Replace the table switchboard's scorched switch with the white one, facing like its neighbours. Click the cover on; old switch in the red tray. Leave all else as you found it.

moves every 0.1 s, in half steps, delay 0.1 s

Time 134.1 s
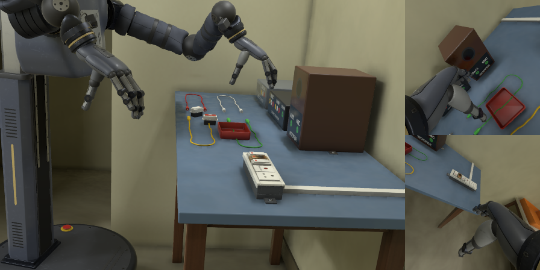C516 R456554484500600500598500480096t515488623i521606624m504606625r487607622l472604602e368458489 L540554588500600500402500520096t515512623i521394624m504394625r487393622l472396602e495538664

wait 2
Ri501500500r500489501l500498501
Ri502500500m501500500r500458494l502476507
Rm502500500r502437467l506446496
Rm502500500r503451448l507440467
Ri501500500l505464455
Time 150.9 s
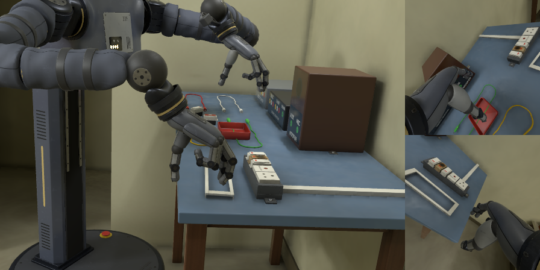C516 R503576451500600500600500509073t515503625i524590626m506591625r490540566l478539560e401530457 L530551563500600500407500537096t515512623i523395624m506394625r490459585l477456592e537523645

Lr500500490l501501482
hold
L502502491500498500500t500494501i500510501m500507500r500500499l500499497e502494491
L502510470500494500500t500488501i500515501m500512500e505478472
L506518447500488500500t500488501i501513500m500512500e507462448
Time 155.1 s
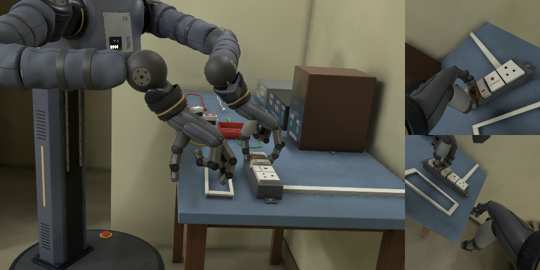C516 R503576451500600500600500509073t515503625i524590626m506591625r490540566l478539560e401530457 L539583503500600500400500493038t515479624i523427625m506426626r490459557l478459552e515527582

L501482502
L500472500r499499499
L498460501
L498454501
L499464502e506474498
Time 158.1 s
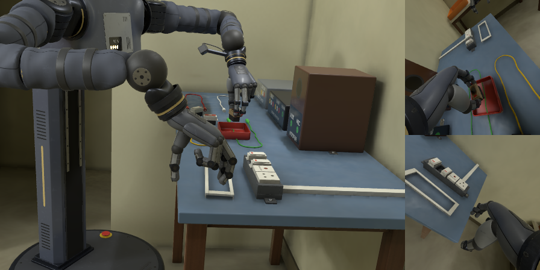C516 R503576451500600500600500509073t515503625i524590626m506591625r490540566l478539560e401530457 L529575584500600500471500596038t515480624i523427625m506427625r490457556l478458551e522516687

L498520501501500502500
L496542499
L498548499t502471491e505510495
L498540499t501478495i499511498m500511497
L498524501t500492499i500504499m500504499
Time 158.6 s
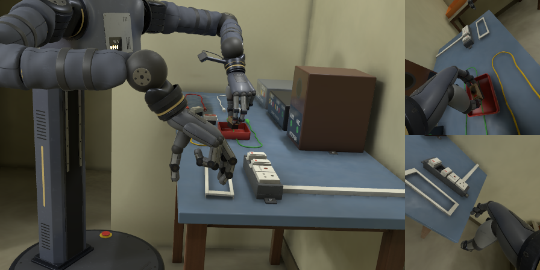C516 R503576451500600500600500509073t515503625i524590626m506591625r490540566l478539560e401530457 L529582584499600500471500596038t515480624i523427625m506427625r490457556l478458551e522518686

Lt500501500i500499500m500499500
Lt500501500i500498500m500498500
L502500499t500502500i500497500m500497500
Lt500503500i500496500m500496500
Lt500506500i500493500m500494500r500502504l500502504
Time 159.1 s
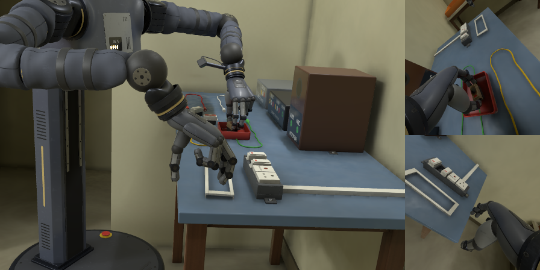C516 R503576451500600500600500509073t515503625i524590626m506591625r490540566l478539560e401530457 L529585584499600500471500596043t515483625i523425625m506425625r490457556l478458551e523519686

Lt500504500i500496500m500496500r500501503l500501503
Lr500502506l501502505
L498494501t500499500r500500504l501501503
L499472502r500500504
L496452509500504500500t500501500i500499500m500499500r500500502l500500502
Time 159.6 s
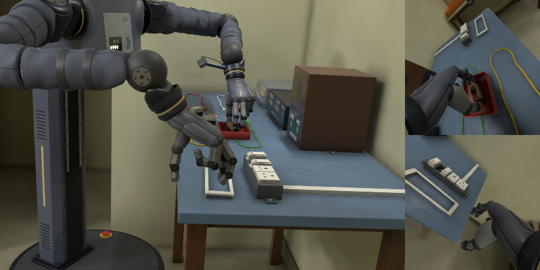C516 R503576451500600500600500509073t515503625i524590626m506591625r490540566l478539560e401530457 L529585584499600500471500596053t515488625i524419625m506419626r490459562l478461556e523519686

L478454535500522500500r500500502
L461466564500538500500r500500502l500500502
L454482583500548500500
L451496588500552500500r500501501l501500501
L449500588500552500500r500501501l501500501
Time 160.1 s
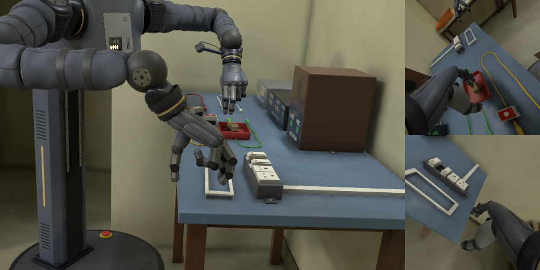C516 R503576451500600500600500510073t515503625i524590626m506591625r490540566l478539560e401530457 L522575596500600500495500600055t514488625i524418625m506419626r490459565l478461559e512514698

L449500588501552502500
L447500589501552502500
L448502591501552502500
L449504588500554500500
L452508583500552500500
